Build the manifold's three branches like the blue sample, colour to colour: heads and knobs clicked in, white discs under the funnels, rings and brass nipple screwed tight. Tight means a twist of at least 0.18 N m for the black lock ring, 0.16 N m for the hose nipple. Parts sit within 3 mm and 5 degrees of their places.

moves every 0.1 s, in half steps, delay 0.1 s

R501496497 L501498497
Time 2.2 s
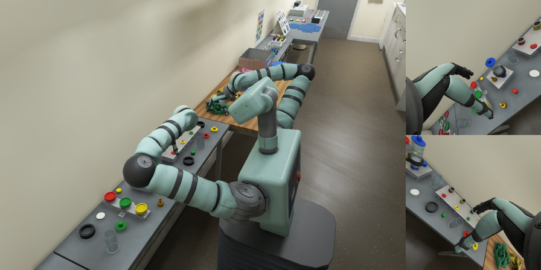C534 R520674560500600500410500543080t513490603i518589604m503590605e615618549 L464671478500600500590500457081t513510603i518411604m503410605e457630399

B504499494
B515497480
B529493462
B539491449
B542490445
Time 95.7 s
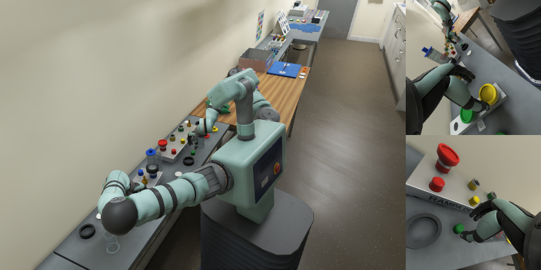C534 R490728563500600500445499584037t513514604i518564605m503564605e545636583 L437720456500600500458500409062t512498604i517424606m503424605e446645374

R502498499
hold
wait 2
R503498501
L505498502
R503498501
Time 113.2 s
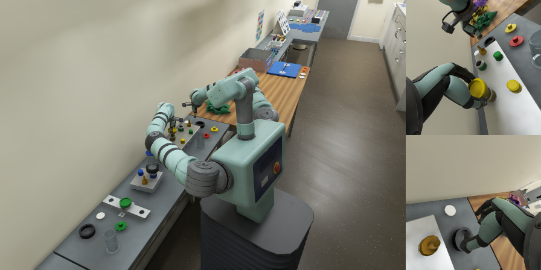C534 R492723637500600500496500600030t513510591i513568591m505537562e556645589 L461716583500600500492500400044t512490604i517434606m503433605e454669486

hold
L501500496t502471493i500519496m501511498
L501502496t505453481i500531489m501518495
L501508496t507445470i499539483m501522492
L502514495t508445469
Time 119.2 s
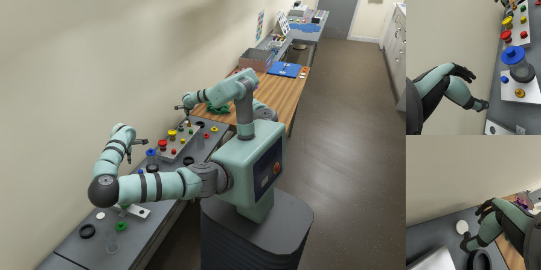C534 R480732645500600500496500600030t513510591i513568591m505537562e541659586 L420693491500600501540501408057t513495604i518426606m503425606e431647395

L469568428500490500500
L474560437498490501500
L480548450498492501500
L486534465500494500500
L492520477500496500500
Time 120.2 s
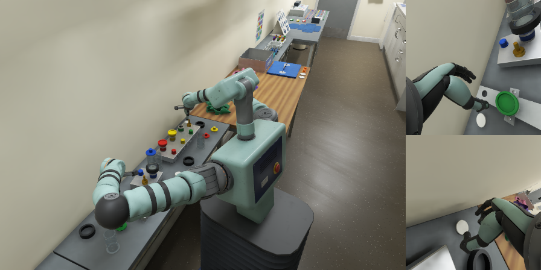C534 R480733645500600500496500600030t513510591i513568591m505537562e541659586 L410714470500600500550500413057t513495604i518426606m503425606e440648380

hold
L503496501
L503496503
hold
L503498501
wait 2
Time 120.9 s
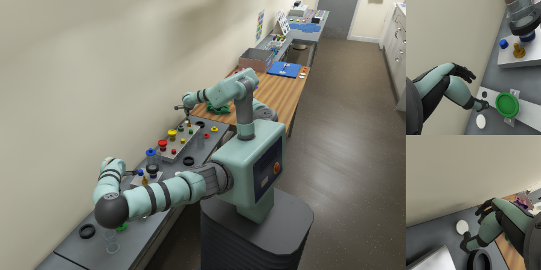C534 R480733645500600500496500600030t513510591i513568591m505537562e541659586 L411714470500600500550500413057t513495604i518426606m503425606e439649381

R504516499
R506534498
R503540497498500501500
R502534499
R503522497
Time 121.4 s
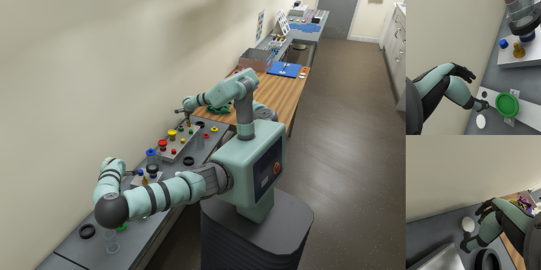C534 R480740645500600499496501600030t513510591i513568591m505537562e539663585 L411714470500600500550500413057t513495604i518426606m503425606e439649381

R503510497t500502500i501497500
R504504499t500505500i501495500
R504500499
Rt500505500i500495500
Ri500495500
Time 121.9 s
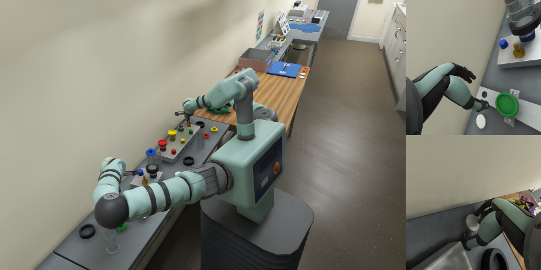C534 R480743645500600499496501600024t513514591i514564591m505537562e539666585 L411714470500600500550500413057t513495604i518426606m503425606e439649381

Ri500495500
Ri500500501
Rt500499500i500499500m500500499
Rt500502499i500497499m500500497
hold
Rt501505499i501494499m500500497
Rm500500497
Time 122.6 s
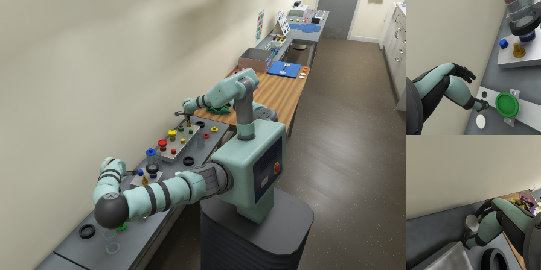C534 R480743645500600499496501600020t513516590i514560591m505537560e539666585 L411714470500600500550500413057t513495604i518426606m503425606e439649381

hold
Rt500505499m500500497
R504498499
Rm500500498
Rt500504499m500500498
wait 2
Rm500501498 Lt500501500i499499500m501501499
Lt500504500i498495500m501512496
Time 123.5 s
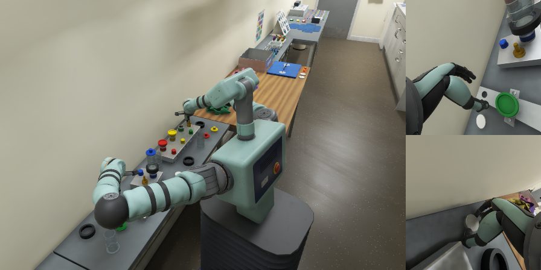C534 R480743645500600500496500600019t514517591i514560591m505537554e539666585 L411714470500600500550500413057t513495604i518426606m503425606e439649381

Lt500509501i497490500m501527485
Lt500513499i496488498m501532470
Lt500511498i496491498m501526466
Li498495498m501512475
Lt500503499
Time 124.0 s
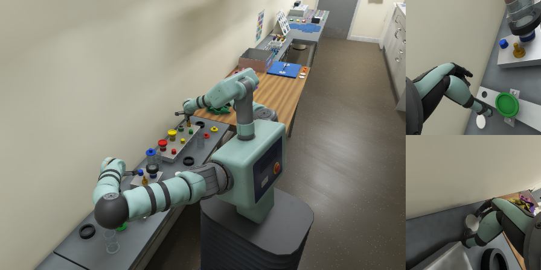C534 R480743645500600500496500600019t514517591i514560591m505538553e539666585 L411714470500600500550500413059t513509604i513412604m505462573e439649381

Lm500501494
Lm500500496
hold
hold
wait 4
R507470495500498500500 Lt500493501i500506501
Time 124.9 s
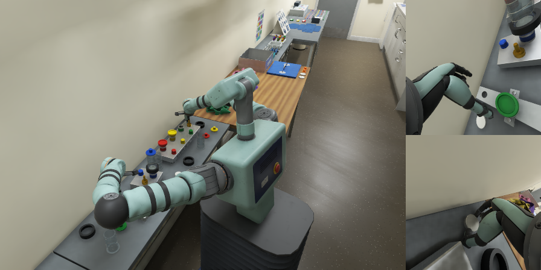C534 R480743645500600500496500600019t514517591i514560591m505538553e539666585 L411714470500600500550500413061t513510603i513411603m505463563e439649381

R510438492500492500500 Lt500489498i500513495
R520414485500482500500e548426515 Lt500486493i500518488
R529402473500472500500 Lt500486487i500513488
R525406455500468500500 Lt500491493i499503498
R509418442500466500500 Lt500495498i500503500m500500499
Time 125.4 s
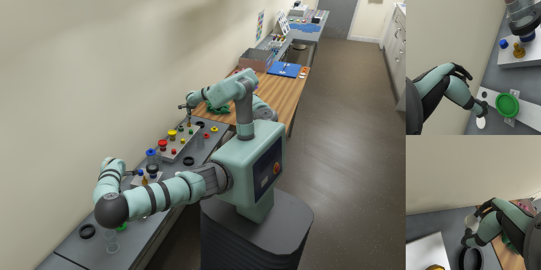C534 R484726642500600500483500599019t514517591i514560592m505538553e550651589 L411714470500600500550500413036t513495598i513430594m505463563e439649381

R490442429498464501500 Lt500500498i500501498m501500500
R476462417497462499500 Lt500501500i501501499
R464478407499464498500 Lt500497499i501503499m500500498
R455488401500466500500e485484493 Lt500499497i500500498m499500500
R455490399498466501500 Lt500499500i500501499
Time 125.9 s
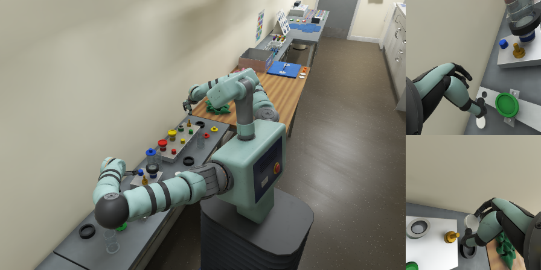C534 R480713622500600501451499587019t514517591i514560592m505538553e560641589 L411714470500600500550500413031t513491594i513432594m506463562e439649381

R455490399498466501500 Lt499502499i499498498m500500501
R455492399498466501500 Lt499500498
R453492402498468501500 Lt500500498
R459496413500470500500
R467500423500472500500e466498486
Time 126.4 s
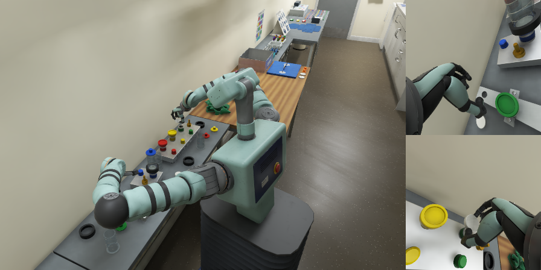C534 R467711595500600500427499568019t514517591i514560592m505538553e554638587 L411714470500600500550500413030t513490591i513431591m505463562e439649381

R480508448498482501500
R488516472498492501500
R496510489
hold
hold
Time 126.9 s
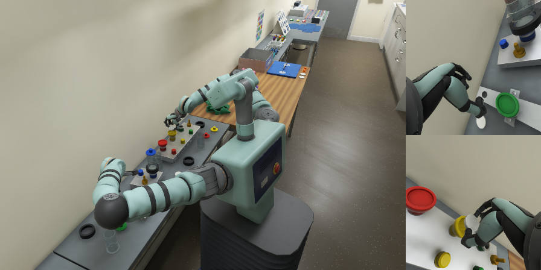C534 R461714582500600500418500557019t514517591i514560592m505538553e548639585 L411714470500600500550500413030t513490591i513431591m505463562e439649381

hold
hold
hold
R503498503
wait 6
R502510499
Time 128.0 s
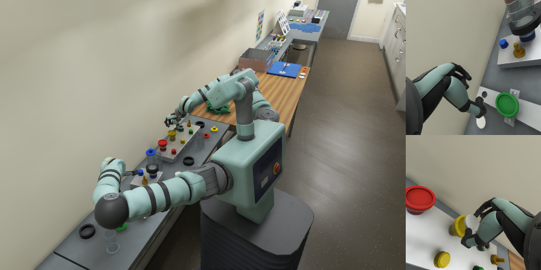C534 R461714583500600500418500557019t514517591i514560592m505538553e548639585 L411714470500600500550500413030t513490591i513431591m505463562e439649381

R502520499
R501522502
R501518502
R504510499
hold
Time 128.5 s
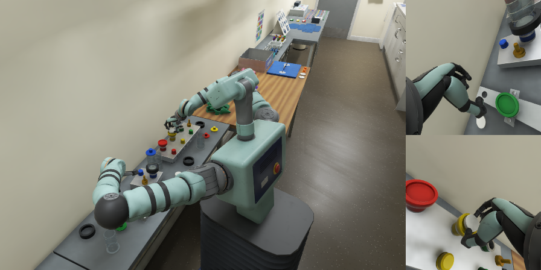C534 R461719583500600500418500557019t514517591i514560592m505538553e546642586 L411714470500600500550500413030t513490591i513431591m505463562e439649381

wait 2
Rt499503499
R502496499t500501500i500498500
Rt500499500i500501500
Rt500498500
Rt500498500i500502500
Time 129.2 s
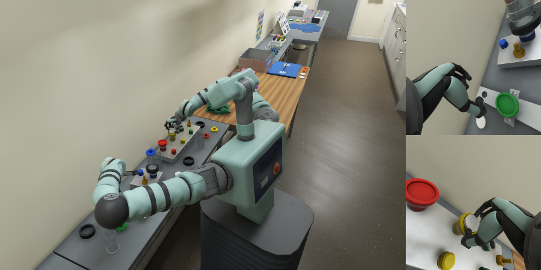C534 R461719583500600500418500557021t514516591i514561592m505538553e546642586 L411714470500600500550500413030t513490591i513431591m505463562e439649381

Rt500497500i500503500
Rt498495500i499507500m500500501
Rt498495500i499507500m500499505
Ri499506500
R503494501t500499499i499502499m500500505 L499500498
R506470504t501501500i500499500m500500505 L486512484
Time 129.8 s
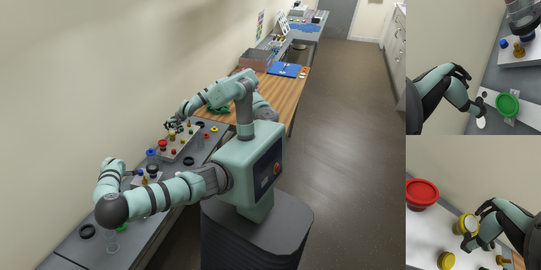C534 R461719583500600500418500557030t512510591i513569592m505537556e546642586 L411714470500600500550500413030t513490591i513431591m505463562e439649381

R510444509 L471528470
R522436522m500499503 L455542456500498500500e501502497
R531440534m500500502 L446552447
R528454533m500500501 L449550450
R520470523 L458546457
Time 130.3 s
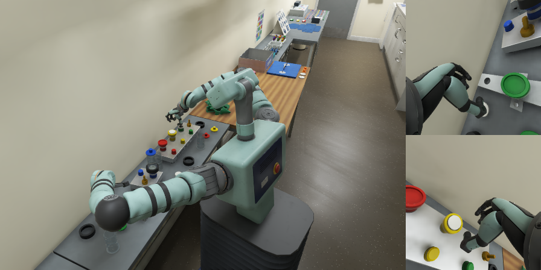C534 R465707588499600500418499557028t513511591i513568592m505536562e554636586 L401723461501600500551500414030t513490591i513431591m505463562e440650379

R510484511 L471536472
L484524484
L495512491
hold
hold
